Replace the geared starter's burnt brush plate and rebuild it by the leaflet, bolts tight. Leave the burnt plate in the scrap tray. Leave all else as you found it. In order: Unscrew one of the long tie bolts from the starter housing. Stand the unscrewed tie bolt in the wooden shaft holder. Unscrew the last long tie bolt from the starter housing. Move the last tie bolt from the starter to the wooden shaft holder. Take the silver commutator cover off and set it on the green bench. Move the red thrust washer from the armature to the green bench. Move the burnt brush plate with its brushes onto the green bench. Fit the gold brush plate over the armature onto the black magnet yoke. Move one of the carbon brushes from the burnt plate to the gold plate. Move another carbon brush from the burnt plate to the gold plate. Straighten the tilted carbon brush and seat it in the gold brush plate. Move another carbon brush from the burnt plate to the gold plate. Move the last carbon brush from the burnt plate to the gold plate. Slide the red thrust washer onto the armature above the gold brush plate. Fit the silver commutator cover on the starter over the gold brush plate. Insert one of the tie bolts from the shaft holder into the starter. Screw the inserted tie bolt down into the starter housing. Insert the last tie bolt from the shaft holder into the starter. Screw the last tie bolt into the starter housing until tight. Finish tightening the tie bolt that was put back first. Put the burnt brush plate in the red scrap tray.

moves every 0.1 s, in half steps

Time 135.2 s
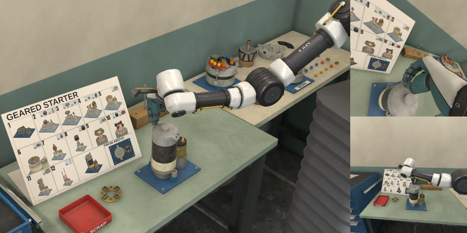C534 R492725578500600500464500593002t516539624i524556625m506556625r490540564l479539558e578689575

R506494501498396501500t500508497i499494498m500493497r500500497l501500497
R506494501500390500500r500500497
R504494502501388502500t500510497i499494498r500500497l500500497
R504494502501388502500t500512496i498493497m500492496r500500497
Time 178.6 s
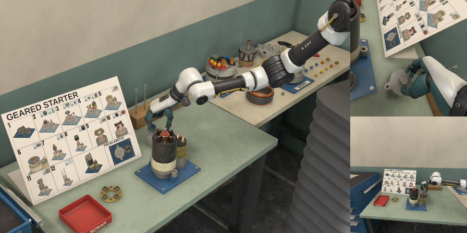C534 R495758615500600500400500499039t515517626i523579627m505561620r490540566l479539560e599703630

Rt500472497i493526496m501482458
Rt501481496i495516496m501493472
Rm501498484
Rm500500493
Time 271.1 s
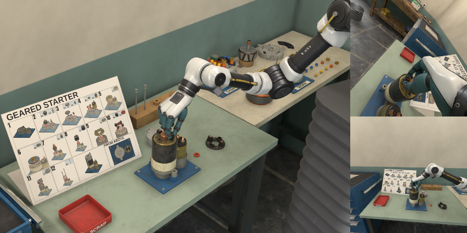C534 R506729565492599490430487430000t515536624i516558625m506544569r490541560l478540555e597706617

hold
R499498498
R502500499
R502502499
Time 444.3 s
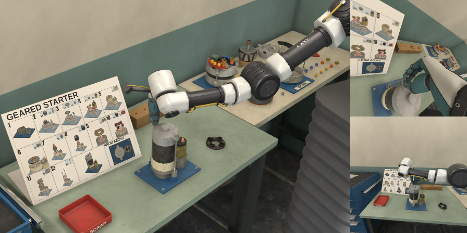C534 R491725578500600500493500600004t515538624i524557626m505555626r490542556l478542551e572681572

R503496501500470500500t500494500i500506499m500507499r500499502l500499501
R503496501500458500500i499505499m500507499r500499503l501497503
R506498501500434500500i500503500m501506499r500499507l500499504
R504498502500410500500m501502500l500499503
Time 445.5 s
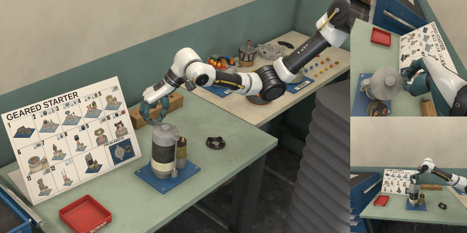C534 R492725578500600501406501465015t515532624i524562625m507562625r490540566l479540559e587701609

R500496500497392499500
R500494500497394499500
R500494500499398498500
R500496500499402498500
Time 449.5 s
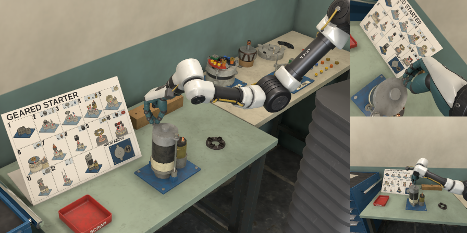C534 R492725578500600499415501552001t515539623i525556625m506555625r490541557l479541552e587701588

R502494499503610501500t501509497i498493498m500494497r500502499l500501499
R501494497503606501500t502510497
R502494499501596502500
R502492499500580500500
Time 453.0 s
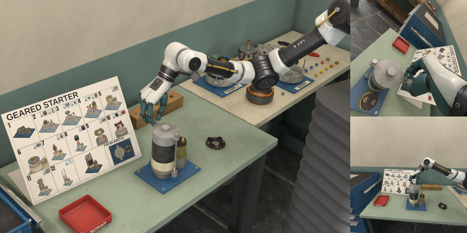C534 R492724579499600501433501426015t515532624i523562625m506562625r490540566l478539560e582697615

R500496500499398498500
R500494500499400498500
R502494499499408498500
R502494499499420498500
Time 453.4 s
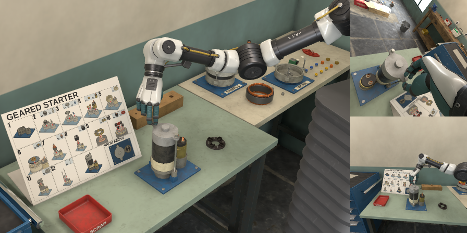C534 R491724579500600501494501400015t515532624i523562625m506562625r490540566l478539560e570684610

R503494498500442500500
R506494498500470500500
hold
hold
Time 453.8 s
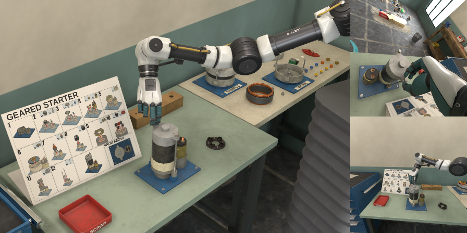C534 R491724579500600500513500401015t515532624i523562625m506562625r490540566l478539560e564676603

hold
hold
hold
R503498498
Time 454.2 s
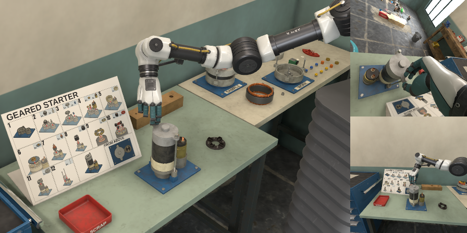C534 R491724579500600501513500401015t515532624i523562625m506562625r490540566l478539560e564676603

R505498497
hold
hold
hold
Rt500504500i500495500m500496500
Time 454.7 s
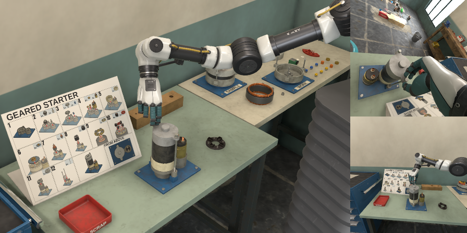C534 R491724579500600501513501401015t515532624i523562625m506562625r490540566l478539560e564676603

R504496502498502501500
R504496502498504501500i500495500
R504496502500506500500t500503500i500494499m500496500
R506496501500512500500t500503500i500499499m500496500
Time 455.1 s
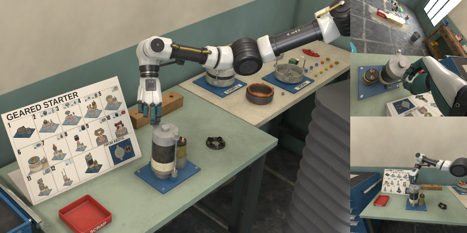C534 R491724579500600500510500400006t515536624i524557626m506557625r490540566l478539560e564677604

R506496501500520500500t500503500
R504496502501530502500t500499500i500501500
R504498502501540502500t500505498i499495499m500497498l501500499
R506498501500564500500t501511496i498491498m500494497r500500497l501500497
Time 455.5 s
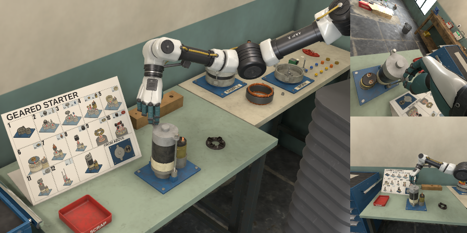C534 R491725579500600500486500401005t515537624i524557626m506557625r490540566l479539559e569683610

R506498501500586500500t502516494i498489497m500492496
R507496500498598501500r500500497
R507496500498600501500r500500497l500500498
R506496498500606500500l501500498
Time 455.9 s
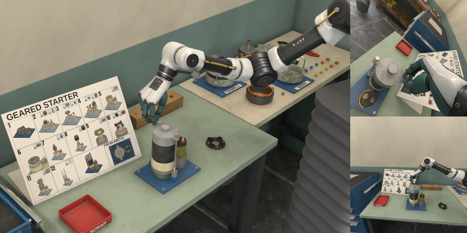C534 R492725579500600500427500432003t515539623i525556626m506557625r490540562l479540556e582695617

R505496497500612500500i497490496m499491495r500500497l501501498
R505496497500614500500r500500497l500501498
R505496497500616500500
R502496496502614499500m500492497r500501497l500500498
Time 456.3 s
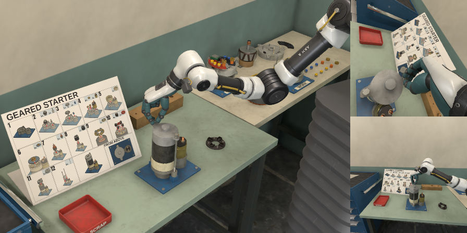C534 R492725578500600499400500504001t515539623i524556626m505554624r490540559l479541554e589703604

R502496496502614499500
R502496496502614499500i497490496m501495498l500501498
R502496496502614499500
R502496496502612499500t500514495m500497498r499501499
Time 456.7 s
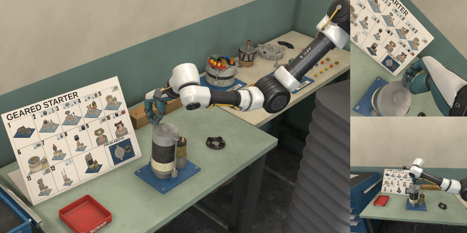C534 R492725578500600499433500574001t517539623i524557626m506553624r491541557l478541552e585699584

R499494496502608499500
R501494497500598500500
R501494497500580500500t499514495i498489496m500498499r500502499l500500499
R502494499500554500500
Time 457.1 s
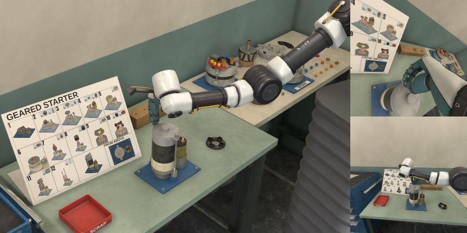C534 R492725578500600500490500599001t516539623i524556626m505553624r490543556l478542551e574684573

R503494501500526500500
R503494501
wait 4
R503492501
Rt499513495
Rt498511496i498490496m501498499
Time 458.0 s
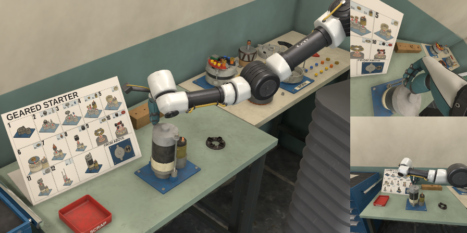C534 R491725578500600500496500600001t516539624i524556626m505554624r490543556l478541551e571680571

R503494501t498510497i498492497m501498500
Rt499511496i498491496m500497499
Rt499513495
Rt499507497i499495498m500499499
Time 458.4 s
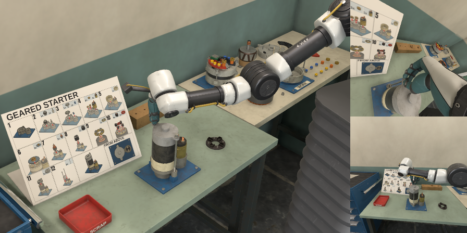C534 R491725578500600500496500600001t515538624i524554625m506554625r490543556l478541551e571680571

R503494501500498500500t501500500i500501501m501500500
R504494502500492500500t500498500i500503501m500503500
R502494503500484500500t500496500i500505500m500505500
R504496502500474500500t500496500m500505500
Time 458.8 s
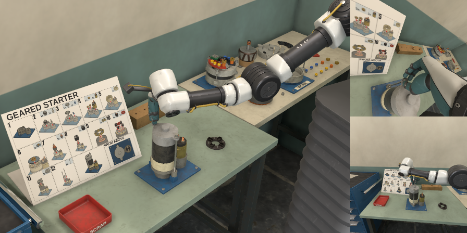C534 R491724578500600500489500599009t515535624i524558626m506558625r490543556l478541551e572682572

R503496501500464500500i500504500
R504498499500446500500i500502500
R504498499500420500500i500502500m500501500r500498504l500499503
R504498499500400500500m500501500r500499503
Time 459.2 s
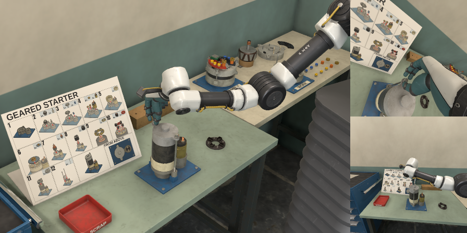C534 R491724578500600500446500584013t515533624i524561625m506560625r490542557l478541552e579692577

R506496501501388502500m500501500r500498507l501498506
R504496502499386503500t500499500i499500500r500499504l501499504
R503498501500384500500m500501500r500500504l500500502
R502496499500384500500r500500502l500500502
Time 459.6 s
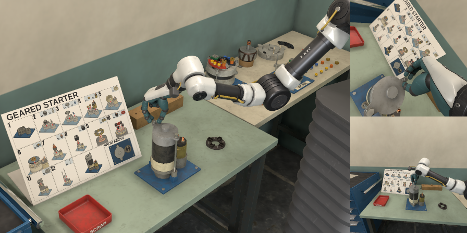C534 R492724579500600501402500521015t515532624i524562625m506561625r490541563l478540556e588703593

R502496499500382500500r500500502
R503496501498384501500r500500502
R503496501497388499500r500500502l501500502
R503496501499390498500r500499501
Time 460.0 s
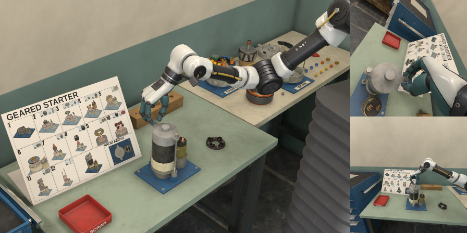C534 R492725579500600501417500444015t515532624i523562625m506562625r490541565l479539559e585700613

R502496499499394498500r500499501
R499494498497398499500
R500494500497402499500
R500494500500406500500
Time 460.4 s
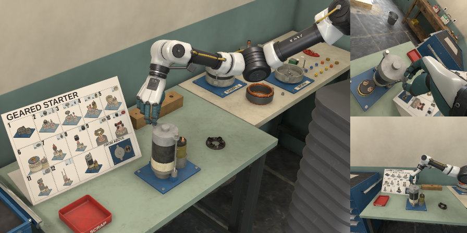C534 R491725579500600500473500404015t515532624i523562625m506562625r490540566l479539560e575689614

R502496499500416500500
R502494496500428500500
R506494498500450500500
R506494498500476500500
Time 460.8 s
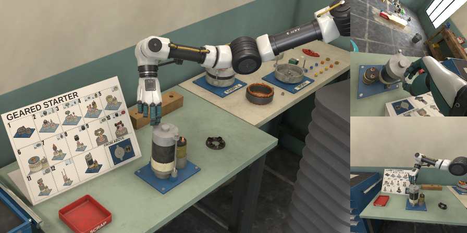C534 R491724579500600500517500401015t515532624i523562625m506562625r490540566l479539560e563675603

hold
hold
hold
hold
hold
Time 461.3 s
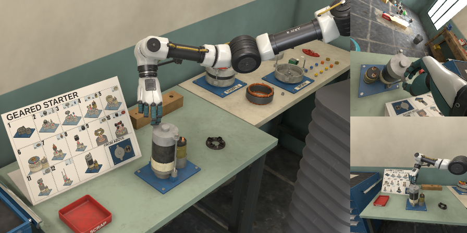C534 R491724579500600500518500402015t515532624i523562625m506562625r490540566l479539560e563674602

R505496497
hold
R506498498
hold
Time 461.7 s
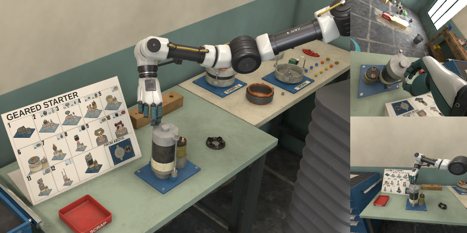C534 R491725579500600500517500402015t515532624i523562625m506562625r490540566l479539560e563674602

hold
hold
R504494499t500504500i500495500m500496500
R504492499501502502500
R504494499501504502500i500494500m500496500
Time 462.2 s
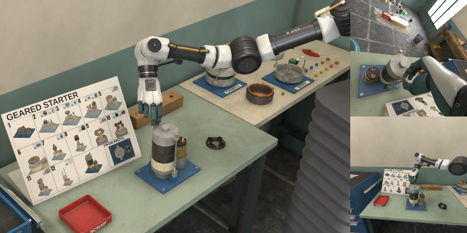C534 R491724579500600500517500401008t516535624i524558626m506558625r490540566l479539560e563675602

R506496501500506500500t499504500i500494499m500496500
R506496501498512501500i500499499m500496500
R504496502498518501500t500502500m500496500
R504496502500528500500t500502499i499498499m500499499
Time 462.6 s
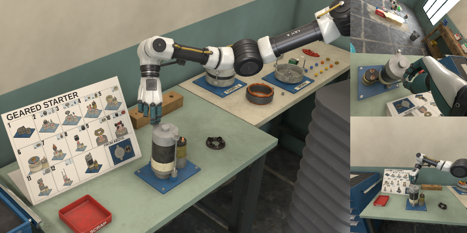C534 R491724579499600500507500400005t515537624i524557625m506557626r490540566l479539560e565678605

R504496502500542500500t501508498i499494499m500496498r500500499l500500499
R506496501500564500500t502513496i498491498m500494497r500500497l500500497
R506496501500584500500t502515494i498491497m500492496
R506496498500596500500t502515494i498490496r500500497
